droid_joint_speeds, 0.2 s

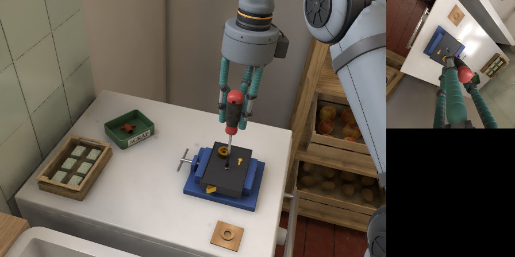R joints 24 33 49 60 -22 93 105, 470 -415 199, 2 14 -99, 18 97 14, 36. Torso joints 840. Camera 395 221 714, 19 -73 -66, -96 -28 4

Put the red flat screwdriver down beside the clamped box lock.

[0.06, -0.10, -0.02, -0.05, -0.07, 0.10, -0.19, 0.88, 0.000]
